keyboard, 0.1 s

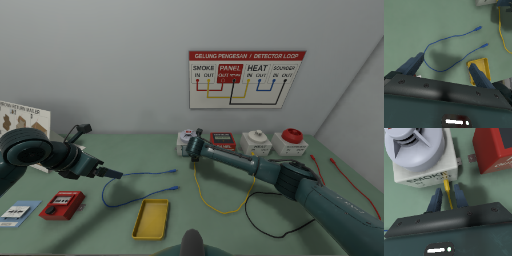R 14 490 464, 0 81 59, 100 0 0, 30. L -294 364 279, 20 89 42, 90 0 -43, 110. Base. Head 0 35. Camera 541, 0 57 82, 100 0 0

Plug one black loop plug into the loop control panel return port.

R> d19 r9 s11 e1
